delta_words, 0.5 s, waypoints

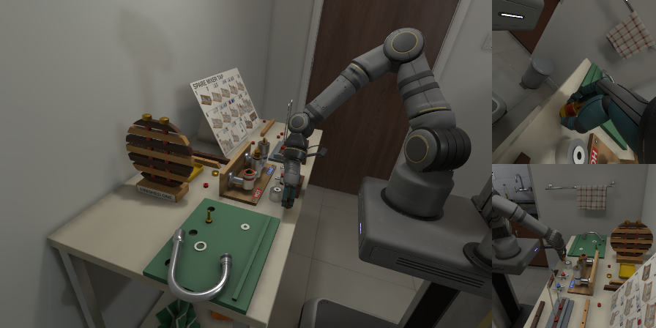R 153 457 616, 0 100 0, -33 0 -94, 22, tips 13 22 104, 21 57 105, 4 57 105. Base. Camera 493, 3 49 87, 100 -6 0

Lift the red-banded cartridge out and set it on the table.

R down 13 tipaway 0 close 14t502524491i498486496m500488495 B500500500
